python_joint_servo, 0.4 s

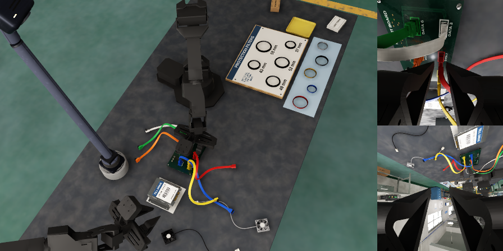R joints 45 -11 118 50 32 -63, 307 -103 231, 22 79 -57, -96 27 0, 29. L joints 54 -2 132 12 38 -36, 229 192 41, 3 -26 -97, 99 15 -1, 19. Camera 643 -285 1234, -35 40 -85, 82 57 -7
right.servo_j([0.792, -0.191, 2.056, 0.873, 0.551, -1.104])
right.gripper.move(0.029)
left.servo_j([0.946, -0.037, 2.305, 0.210, 0.657, -0.630])
left.gripper.move(0.019)

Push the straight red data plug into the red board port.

pass
